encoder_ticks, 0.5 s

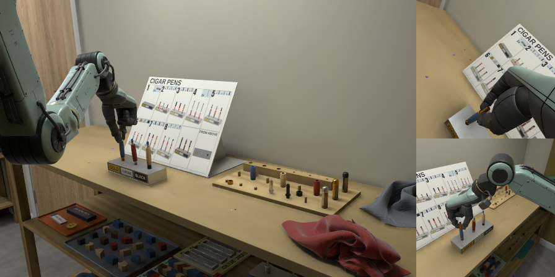R joints -59 13 102 -8 -76 11, 397 495 118, 4 2 -100, 69 73 5, 0, tips 19 44 148, 22 68 150, 8 54 76, -13 51 67. Torso joints 766. Camera 134 -702 414, 41 88 -26, 90 -43 -4
1382,2196,3208,1953,1182,2171,0,19,44,148,22,68,150,8,54,76,-13,51,67,766

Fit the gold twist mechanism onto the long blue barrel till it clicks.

1388,2207,3239,1957,1139,2160,7,19,37,148,21,75,150,8,52,80,-13,50,72,766
